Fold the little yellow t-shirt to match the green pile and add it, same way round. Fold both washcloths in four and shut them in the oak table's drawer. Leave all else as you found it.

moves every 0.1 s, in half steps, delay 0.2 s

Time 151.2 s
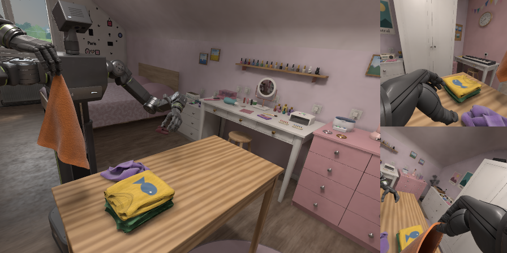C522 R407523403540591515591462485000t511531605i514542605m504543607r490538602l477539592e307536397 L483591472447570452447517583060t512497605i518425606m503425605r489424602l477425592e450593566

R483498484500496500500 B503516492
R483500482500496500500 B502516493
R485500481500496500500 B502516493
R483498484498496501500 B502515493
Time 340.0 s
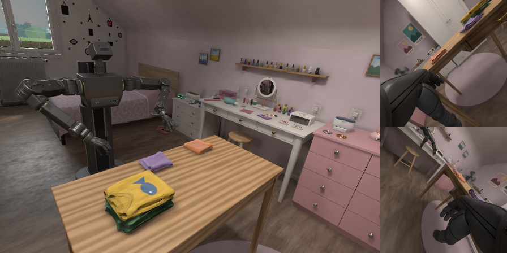C522 R392655508522598500597478512030t513518604i517561605m503561605r489561602l477563592e304568503 L477647592520595477437530572081t513508604i518415606m503413606r489413602l477414587e455582689

R536490463501532479500 L523470456492500492500
R536492463500534477500e518518497 L523470456492500492500
R538492463498536478500e515526496 L525470454492500492500e523490461
R538494463498536478500e514536496 L525472454492500492500e518494460
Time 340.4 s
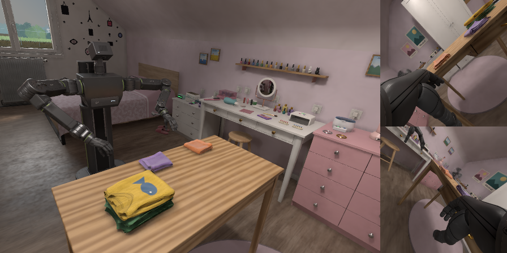C522 R398653502532595496595468495030t513518604i517561605m503561605r489561602l477563592e308567503 L481643585523593473438535570081t512509604i518415606m503413606r489412602l476413587e458582685

R538494463498536478500e514542496 L527472453492498492500e520492457
R538498463498536478500e518546497 L527474453492500492500
R538500463494536479500e520550497 L527474453492500492500
R538500465492536479500e523550500 L527476455492500492500
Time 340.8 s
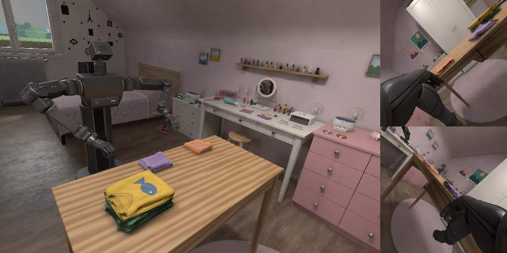C522 R405652496541590488587457478030t513518604i517561605m503561605r489561602l477563592e311572502 L485638578527591469440541568081t512509604i518415606m503413606r489412602l476413587e461581679

R538500465489536482500e525552501 L527476455492500492500
R536500465489536482500e526558503 L528478457490500492500
R537500467489534482500e533558506 L528478457492500492500
R535502468490534484500e531560508 L526480460492500492500
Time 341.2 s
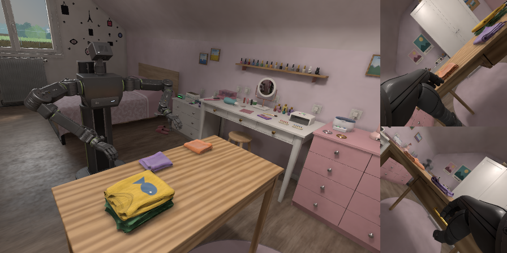C522 R411652489547585476577447464030t513518604i517561605m503561605r489561602l477563592e314579502 L490635570531589465441546567081t512509604i518415606m503413606r489412602l476413587e463581673

R533502468490532484500 L524480460492500492500
R531502471490530486500 L523482463492500494500
R530502473490528486500 L524484465492500494500
R527502476490526486500 L522486467494500493500
